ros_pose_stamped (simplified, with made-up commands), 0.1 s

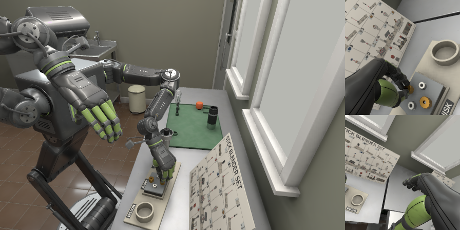R 392 -245 443, 0 0 -100, 100 0 0, 96, tips 15 -12 123, 21 106 124, 4 106 125, -13 107 122, -28 104 102. L 462 -22 77, 0 1 -100, -92 38 0, 3, tips 14 -38 124, 24 -57 126, 7 -56 125, -9 -40 66, -21 -39 60. Base. Camera 709 -551 721, -32 80 -51, 92 39 3
right_pose: {position: {x: 0.3920, y: -0.2448, z: 0.4427}, orientation: {x: -0.707, y: -0.707, z: 0.000, w: 0.001}}
right_gripper: {position: 0.0960}
right_thumb: {thumb_x: 0.0150, thumb_y: -0.0120, thumb_z: 0.1231}
right_index: {index_x: 0.0211, index_y: 0.1056, index_z: 0.1242}
right_middle: {middle_x: 0.0040, middle_y: 0.1063, middle_z: 0.1253}
right_ring: {ring_x: -0.0125, ring_y: 0.1067, ring_z: 0.1216}
right_little: {little_x: -0.0281, little_y: 0.1044, little_z: 0.1022}
left_pose: {position: {x: 0.4625, y: -0.0221, z: 0.0765}, orientation: {x: -0.556, y: 0.831, z: 0.004, w: 0.002}}
left_gripper: {position: 0.0030}
left_thumb: {thumb_x: 0.0139, thumb_y: -0.0381, thumb_z: 0.1236}
left_index: {index_x: 0.0238, index_y: -0.0565, index_z: 0.1259}
left_middle: {middle_x: 0.0067, middle_y: -0.0557, middle_z: 0.1253}
left_ring: {ring_x: -0.0094, ring_y: -0.0399, ring_z: 0.0659}
left_little: {little_x: -0.0210, little_y: -0.0388, little_z: 0.0596}
base: {forward: 0.0000, left: 0.0000, turn_left: 0.000}

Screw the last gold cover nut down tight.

right_pose: {position: {x: 0.3922, y: -0.2449, z: 0.4428}, orientation: {x: -0.707, y: -0.707, z: 0.000, w: 0.001}}
left_pose: {position: {x: 0.4631, y: -0.0230, z: 0.0795}, orientation: {x: -0.679, y: 0.734, z: 0.003, w: 0.003}}
left_gripper: {position: 0.0058}
left_thumb: {thumb_x: 0.0143, thumb_y: -0.0377, thumb_z: 0.1245}
left_index: {index_x: 0.0237, index_y: -0.0559, index_z: 0.1258}
left_middle: {middle_x: 0.0069, middle_y: -0.0617, middle_z: 0.1281}
left_ring: {ring_x: -0.0095, ring_y: -0.0400, ring_z: 0.0660}
left_little: {little_x: -0.0208, little_y: -0.0387, little_z: 0.0595}
